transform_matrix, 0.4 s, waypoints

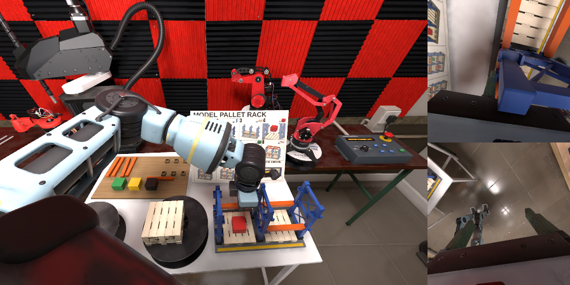R 339 -409 313, 0 -1 -100, 0 -100 1, 110. L 476 90 92, 3 1 -100, -88 -47 -3, 12. Base. Head 27 40. Camera 178 39 600, 68 35 -64, 45 -89 0
right matrix: 1.000 0.000 0.000 0.339 0.000 -1.000 -0.006 -0.409 0.000 0.006 -1.000 0.313; gripper: 0.110
left matrix: 0.473 -0.880 0.030 0.476 -0.881 -0.473 0.013 0.090 0.003 -0.033 -0.999 0.092; gripper: 0.012
base: 0.000 0.000 0.000
head: 0.470 0.699

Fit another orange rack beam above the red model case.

right matrix: 1.000 -0.001 0.000 0.339 -0.001 -1.000 0.000 -0.409 0.000 0.000 -1.000 0.313
left matrix: 0.446 -0.894 0.042 0.472 -0.895 -0.444 0.041 0.093 -0.018 -0.056 -0.998 0.091; gripper: 0.007
base: 0.001 0.000 -0.001
